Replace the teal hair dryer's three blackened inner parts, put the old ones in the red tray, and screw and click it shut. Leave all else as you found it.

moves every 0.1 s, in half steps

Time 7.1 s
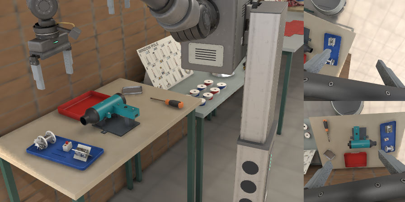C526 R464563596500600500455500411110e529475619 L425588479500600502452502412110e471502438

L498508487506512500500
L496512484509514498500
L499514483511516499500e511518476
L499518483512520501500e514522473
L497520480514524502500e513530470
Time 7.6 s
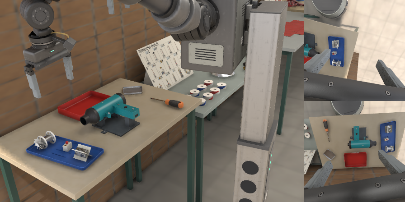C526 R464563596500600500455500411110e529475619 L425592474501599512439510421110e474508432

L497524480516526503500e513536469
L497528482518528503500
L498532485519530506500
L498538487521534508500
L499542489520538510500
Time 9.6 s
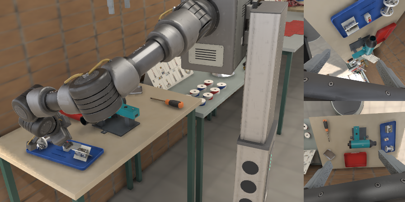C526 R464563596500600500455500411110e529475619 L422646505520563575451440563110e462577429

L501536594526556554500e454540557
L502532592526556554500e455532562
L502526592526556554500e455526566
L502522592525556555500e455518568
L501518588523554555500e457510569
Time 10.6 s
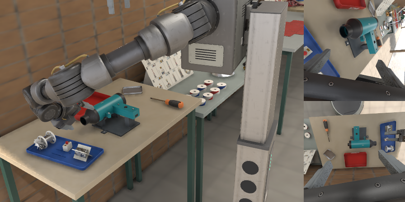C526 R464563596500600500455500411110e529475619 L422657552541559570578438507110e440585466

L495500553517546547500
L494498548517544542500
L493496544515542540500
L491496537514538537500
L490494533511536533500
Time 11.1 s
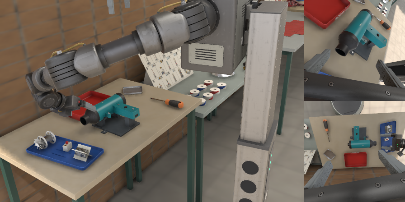C526 R464563596500600500455500411110e529475619 L420657564543565563590473466110e434580481

L491494529510532530500
L493494525509528526500
L492494521508524523500
L493494517507520519500
L494494513504516514500
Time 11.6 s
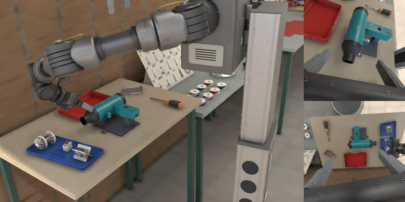C526 R464563596500600500455500411110e529475619 L418655570543569558583495444110e431575490

L495496509503512511500
L496498505502508509500
L499500502
hold
L500500500500500500500
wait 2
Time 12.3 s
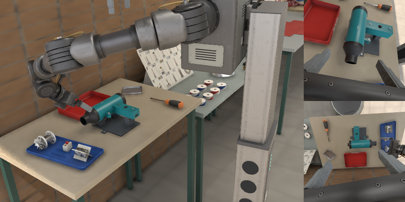C526 R464563596500600500455500411110e529475619 L417655571543571556580500440110e430573492

R501510504498506501460
R500524506495512503460
R499542512491522503460
R494560519488532507460
R495580525481542507460
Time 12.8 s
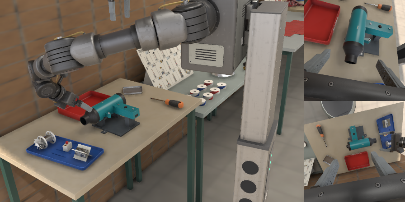C526 R463573599495600493439492421070e526479628 L417655571543571556580500440110e430573492

R493592529477550508473e465554602
R493596531477552508500e465570611
R493596531475550505500e469578604
R494596527474550503500e472594609
R494594527472552502500
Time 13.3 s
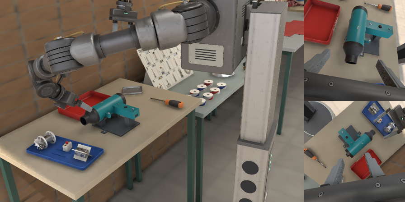C526 R461600607483595475411474462050e517498656 L417655571542571556580500440110e430574492

R493596529471550500500
R495598530471548500500e496612591
R495596530470548497500e505624589
R495594530468548495500
R493594529466546494500
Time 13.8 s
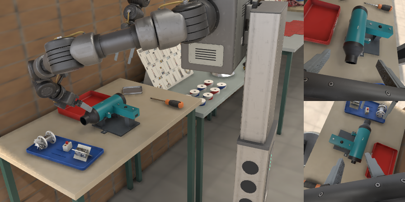C526 R460626615471586459404474514050e517529679 L417655571543571556580500440110e430573492

R493594529465544492500
R493592529463542491500
R493590529463542491500
R494582527467536490500
R496566522473528492500e525576514
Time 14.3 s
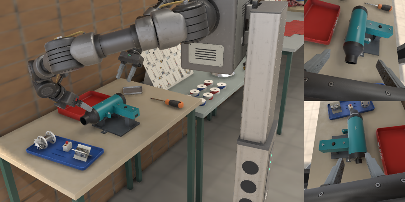C526 R458650623460574446416494553050e526560691 L417655571542571556580500440110e430573492

R496544513481520494500e517548507
R498528508488512497500
R499512502494506498500
hold
hold
hold
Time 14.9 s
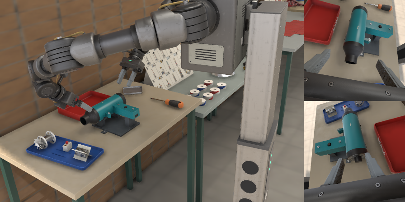C526 R458655624457571444420500560050e528567692 L417655571543571556580500440110e430574492

hold
hold
hold
R498498499
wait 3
R501512502 L499510498500500500460
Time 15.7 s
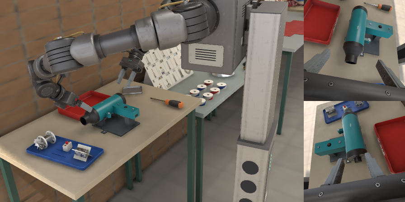C526 R457655624457571444420500560050e528567692 L417655571543571556580500440110e430574492

R503524505 L497524497500500500460
R504544507 L497542497500500500460
R502558509 L494556498500500500470
R496564501 L500560506
R490558491 L507556512
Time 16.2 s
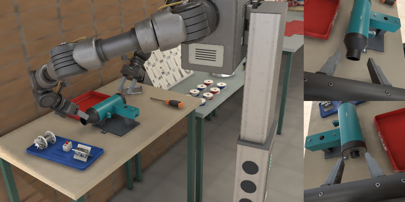C526 R457665626458571444420500560050e527576690 L416665571543571556580500440064e432580498

R488544484 L511544518
R487530481 L513530519
R490516485 L513518512
R494508492 L506508508
L503504503
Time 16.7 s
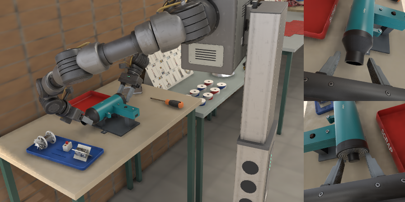C526 R454674622458571444420500560050e524582685 L419674575543571556580500440064e434586503

R501502498
hold
R500500500500498500500
R500498500
hold
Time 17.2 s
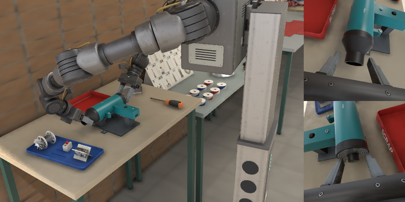C526 R454675622458571443420500560050e524582685 L419674575543571556580500440064e434586503

hold
L500498500
R502500501
L500498500
hold
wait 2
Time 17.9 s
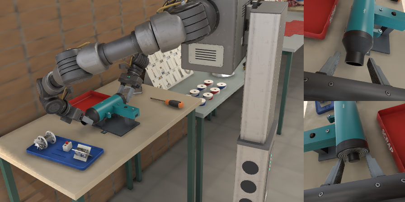C526 R454675622458571443420500560050e524582685 L419674575543571556580500440064e434586503

R500500500500500500460 L500500500500500500460
R500500500500500500460 L500500500500500500460
R500500500500500500460 L500500500500500500460
R500500500500500500468 L500500500500500500460
L500500500500500500460
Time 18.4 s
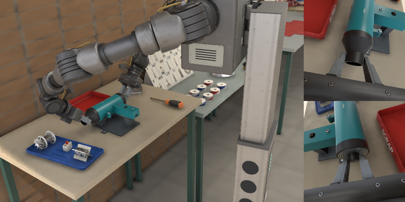C526 R454675622458571443420500560024e524582685 L419674575543571556580500440041e434586503

L500500500502500501490
L500500500502500501490
L500498500500500500490
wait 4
R503500503 L497500497
R506500508 L493500494
R511500514 L489498486
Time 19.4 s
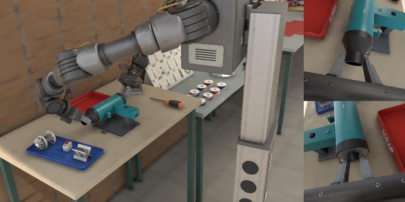C526 R454675622458571443420500560024e524582685 L419674575543571556580500440041e434586503

R517500522 L482498476
R526500533501502498500 L475498463499496498500
R526498526499504496500 L481496467496494493500
R529502515496508484500 L491494472486484485500
R532504503494512471500 L503488476474472474500
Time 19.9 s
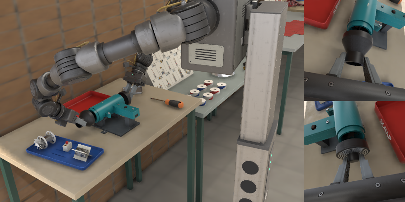C526 R461675627461573444423508563024e529581689 L415673567543571555584489448041e433585501

R537504488492520456500e481484492 L516480480463460462500
R541504473490528443500e475482486 L528474483454450451500
R544506463488532436500e469492478 L533474487449444447500
R545506459489536432500 L536474490447442447500
R544504459494536429500 L538474490444442450500
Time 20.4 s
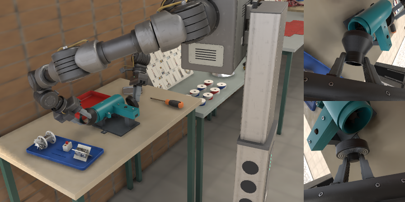C526 R473677619489581443460549578024e523578685 L423666563551573546579439508041e433583499

R545504459498536429500 L536476490441442451500
R545504459504538430500 L537478488439442453500
R545504459510538430500 L537482488438442455500e498488501
R545504459514538431500 L536492490437442458500e496482501
R545502459516538432500 L534504489435440460500e498488508
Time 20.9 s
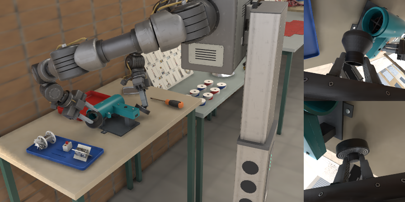C526 R485678608523581446525548584024e512581674 L433663560560573534527442577041e432581499

R545502459520536431500 L536520490434440464500e499504516
R542500462524534434500 L534530489435444466500e505514525
R537500465525530443500 L532536491438448469500e507518531
R531500472524524453500 L528534491447454476500e505516526
R523500480518516466500 L521526494461468482500e504510520
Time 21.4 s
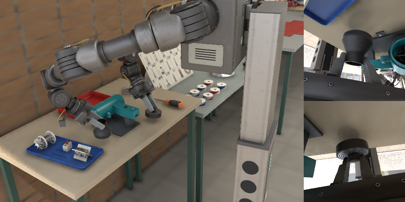C526 R494678600548573452562511578024e504587658 L440670558566571525478487597041e433584505

R517500486511510478500 L514516496476480489500
R508500494505506491500 L504506499488490497500
L502500501496498499500
R502500501500500500500
L500500500500500500500
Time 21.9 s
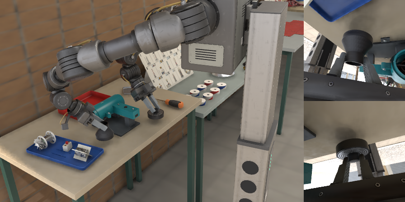C526 R496678598553571453566500575024e502588655 L442672558567571522469500595041e434585507

R500500500
R498508499 L498510499
R500518500 L498518499
R499528502 L498528499501500498500
R499532502 L498532499
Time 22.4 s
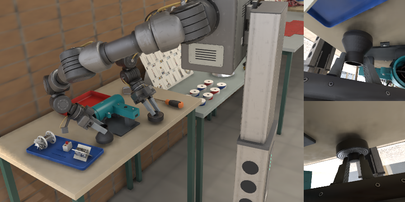C526 R496682598553570453566500575024e502590653 L442677557568570523468500595041e435587510

R500524500 L498524499
R500512500 L498512499
R501506498 L500506500
hold
R500500500
hold
R500500500500500500526 L500498500500500500523
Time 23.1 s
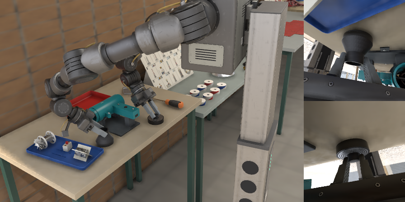C526 R496685598553571453566500575024e502593650 L442680557568570523468500595041e436590513

hold
hold
hold
hold
hold
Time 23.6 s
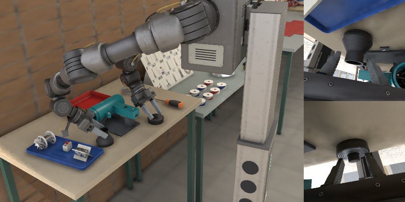C526 R496685598553571453566500575050e502593650 L441679557568570523468500595064e436589513

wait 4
L502502501
hold
hold
hold
R496492505500500500506 L500500500
R493484510
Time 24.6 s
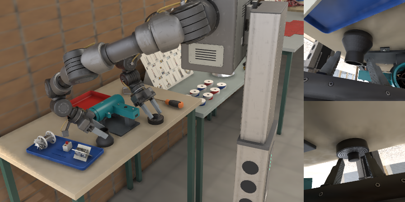C526 R496684598553571453566500575050e502592650 L442680557568570523468500595064e436590513

R487474517501500502500
R486466527503500505500
R497464545509498511500
R513468560517498520500
R533478579526498531500e547452602
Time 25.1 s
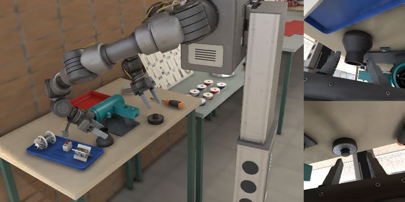C526 R494676608547578459565500576056e505584663 L441680557568570523468500595064e436590513

R549486589532496541500e561450606
R556490594535496544500
R556490592535496544500
R551490582532496539500
R544492571530496534500 L498500499
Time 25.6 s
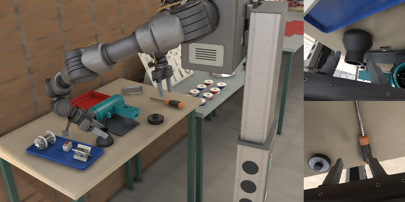C526 R509673634510599491562501578056e523573687 L442680557568570523468500595064e437590514

R531494551522496523500
R519494533513498514500
R508498515507498506500
R503500505
hold
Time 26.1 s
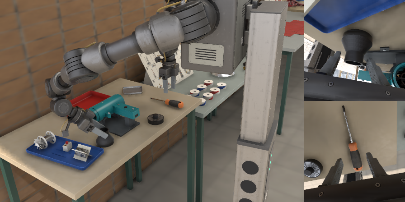C526 R513672640500600500561500579056e528572691 L442680557568570523468500595064e437590514

R500500500500500500500
hold
R500502500
R501514498
R499530498500502500500
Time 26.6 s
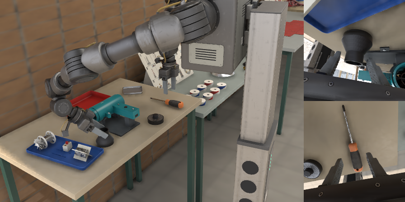C526 R513674640500600500561500579056e528573691 L442680557568570523468500595064e437590514

R499552498e499534489
R501568498
R500566500
R500552500
R501532498
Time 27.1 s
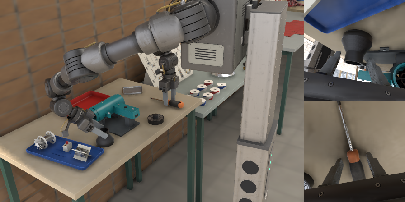C526 R513690640500600500562500579056e529584688 L442680558568570523468500595064e437590514

R501516498
R500506500
hold
hold
R500500500500500500460
R500500500500500500460
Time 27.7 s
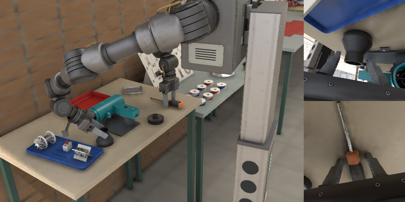C526 R513691640500600500562500579055e529586688 L442680557568570523468500595064e437590514

R501500498500500500460
R501498498500500500460
hold
hold
R500500500
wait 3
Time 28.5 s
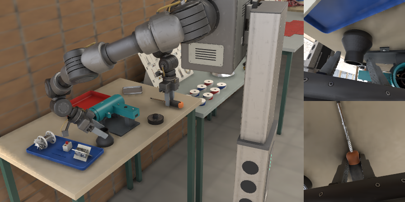C526 R513691639500600500562500579028e529586687 L442680557568570523468500595064e437590514

R500492500 L496494499500500500492
R500482500 L490484497
R498468499500502500500 L483472495502500501500
R493456496498506501500 L480460498506502502500
R481444488493518502500 L486448511513504506500
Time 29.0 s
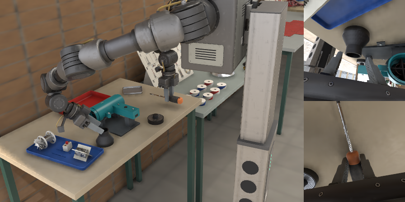C526 R512683639499600498564502576028e529582689 L438673557567570524469497595056e435586512

R466436482489530503500e493454510 L497438524522506509500
R452434473482542503500 L514432544535510515500
R437436465479554502500 L528430560544512521500
R428438462475562501500 L535426571548514527500
R422436460471566500500 L540424575550514527500
